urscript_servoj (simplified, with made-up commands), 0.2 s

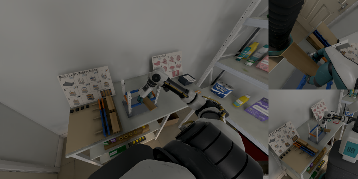R joints 5 59 122 86 -91 -55, 360 -332 193, 7 -17 -98, 7 98 -17, 44, tips 15 16 124, 24 75 125, 6 75 125, -10 42 56, -22 42 51. Torso joints 457. Base. Camera 59 -49 712, 60 -37 -71, -53 -85 0
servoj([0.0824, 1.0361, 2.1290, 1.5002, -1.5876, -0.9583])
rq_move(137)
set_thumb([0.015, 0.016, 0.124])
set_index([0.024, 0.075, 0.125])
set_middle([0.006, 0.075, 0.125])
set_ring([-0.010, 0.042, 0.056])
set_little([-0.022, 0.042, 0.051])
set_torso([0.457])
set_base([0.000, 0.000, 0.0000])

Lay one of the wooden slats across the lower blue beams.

servoj([0.2021, 0.9893, 1.9159, 1.5061, -1.5775, -1.1182])
rq_move(177)
set_thumb([0.017, 0.039, 0.119])
set_index([0.023, 0.063, 0.123])
set_middle([0.006, 0.063, 0.122])
set_ring([-0.010, 0.042, 0.057])
set_base([0.000, 0.000, 0.0001])
